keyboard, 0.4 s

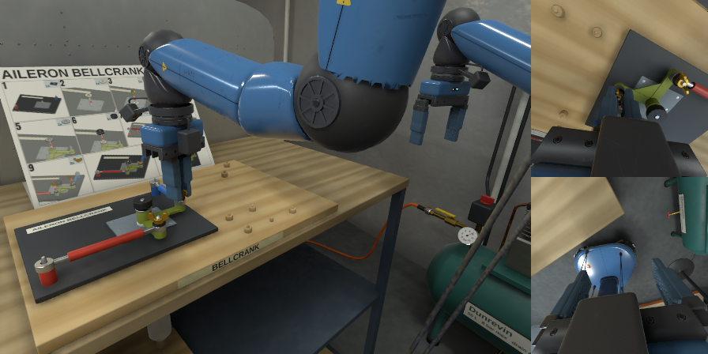R 386 177 706, 0 100 0, 94 0 35, 94. L -149 235 517, 0 100 0, -54 0 -84, 13. Camera 308, 1 37 93, 100 -2 0

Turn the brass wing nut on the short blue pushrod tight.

L> q1 z27
